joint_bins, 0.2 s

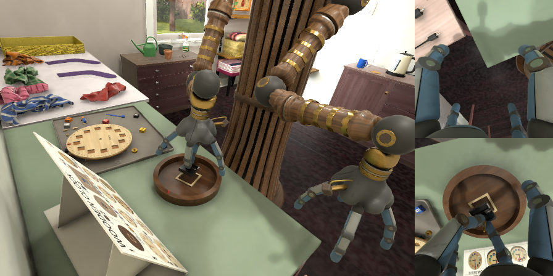R joints 5 23 -36 97 9 -114 17, 638 -38 88, 7 -7 -99, 96 27 5, 3, tips 0 -10 178, 116 0 177, 0 13 179, -116 0 177. L joints -30 45 78 98 -45 -104 33, 629 439 106, 0 0 -100, 0 -100 0, 195, tips 0 110 179, 110 0 179, 0 -110 179, -110 0 179. Torso joints 431. Base. Camera 1187 285 603, -76 -37 -54, -50 86 10

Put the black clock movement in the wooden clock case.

129 125 127 126 125 134 129 0 128 128 128 128 128 128 128 128 128 128 128 128 128 128 128 128 128 128 128 255 128 128 128 128 128 128 128 128 128 128 128 128 128 128 128 128
